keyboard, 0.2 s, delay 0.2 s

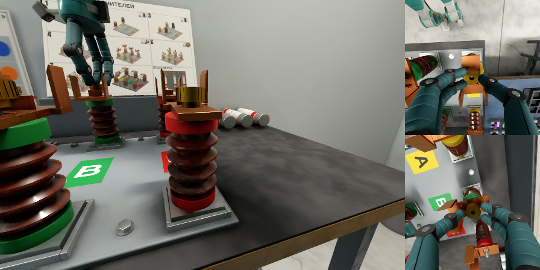R -225 -16 352, 1 100 0, -8 0 100, 28, tips 0 -23 145, 12 22 147, -12 22 147. L -289 -10 71, -1 100 -1, -98 -1 -21, 19, tips 0 19 145, 12 -18 146, -12 -17 146. Base. Camera 142, 0 29 96, 100 0 0

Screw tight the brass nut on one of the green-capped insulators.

R> f1 q4 x13 thumb 0 1 0 index 0 -2 0 middle 0 -2 0 L> d1 w1 e26 x15
